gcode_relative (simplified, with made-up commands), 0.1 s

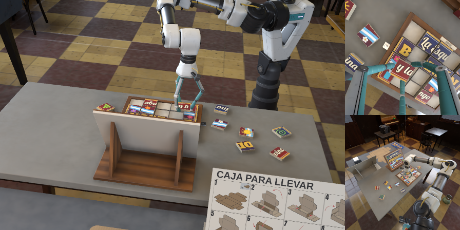R 242 -621 61, 0 0 -100, -46 -89 0, 56, tips 0 -31 198, 31 18 199, -31 18 199. Base. Camera 1506 -1296 936, -75 37 -54, 41 91 6

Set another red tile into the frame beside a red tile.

G91 G1 X-21.5 Y-9.6 Z-4.4 A0.0 B0.0 C-0.8 S41.3
